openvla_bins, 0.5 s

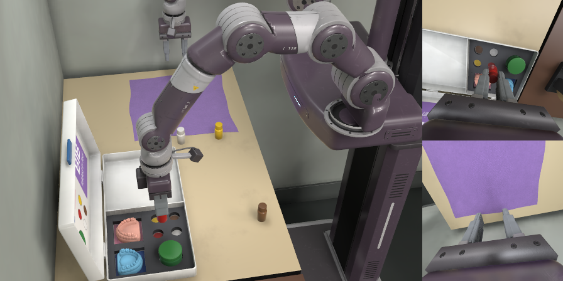R -111 -268 1756, -1 74 67, -99 9 -11, 44. L -114 149 1285, 1 74 67, 16 66 -73, 20. Base. Camera 1088, 0 -74 -67

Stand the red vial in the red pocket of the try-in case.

128 128 128 128 128 128 118 119 149 147 128 128 128 43 128 128 128
